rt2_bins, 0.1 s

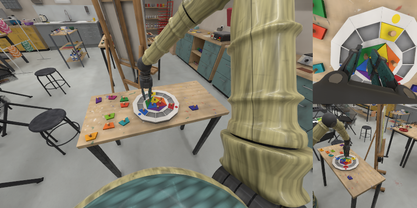R 709 -180 874, -1 1 -100, -13 -99 -1, 26. Base. Head -21 43. Camera 128 -31 1349, 68 -26 -68, -36 -93 0

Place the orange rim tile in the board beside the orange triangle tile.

0 123 140 130 128 128 119 173 128 128 128 128 128
